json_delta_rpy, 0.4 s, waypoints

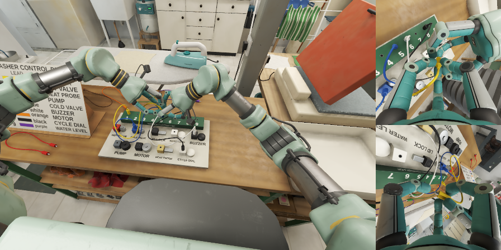R 500 151 974, 0 71 -71, 0 71 71, 33, tips 0 -25 132, 21 12 132, -21 12 133. L 499 164 999, 2 -68 -73, 0 -73 68, 7, tips 0 13 147, 10 -7 146, -9 -6 146. Base. Camera 102 11 1408, 62 7 -78, 12 -99 0

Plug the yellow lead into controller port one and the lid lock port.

{"right": {"position": {"x": 5.0, "y": -147.3, "z": 23.5}, "rotation": {"roll": -5.2, "pitch": -6.6, "yaw": 8.6}, "thumb": {"thumb_x": 0.0, "thumb_y": 0.1, "thumb_z": 0.0}, "index": {"index_x": 0.2, "index_y": 0.2, "index_z": 0.1}, "middle": {"middle_x": -0.2, "middle_y": 0.2, "middle_z": 0.1}}, "left": {"position": {"x": -3.3, "y": 21.6, "z": -13.4}, "rotation": {"roll": 23.4, "pitch": 0.5, "yaw": -0.5}, "thumb": {"thumb_x": 0.0, "thumb_y": -20.0, "thumb_z": -11.4}, "index": {"index_x": -21.0, "index_y": 15.0, "index_z": -16.0}, "middle": {"middle_x": 21.1, "middle_y": 13.7, "middle_z": -15.6}}}
